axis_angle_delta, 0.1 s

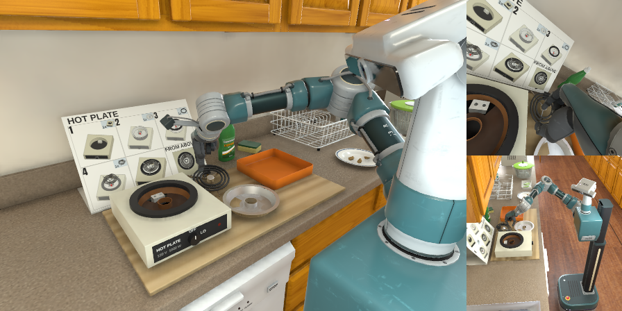R 623 -56 147, 11 -2 -99, 91 -40 11, 16, tips 15 25 124, 15 69 125, 6 43 71, -10 40 64, -22 41 56. Base. Camera -20 322 493, 72 -57 -40, -62 -79 0

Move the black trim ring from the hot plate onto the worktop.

position: -3.2 4.3 -0.1; rotation: 0.02 0.42 0.91 9.4; gripper: 1.6; thumb: 0.0 0.0 0.0; index: 0.0 0.0 0.0; middle: 0.0 0.0 0.3; ring: 0.0 0.0 0.2; little: 0.0 0.0 0.2
base: 0.0 0.0 0.0
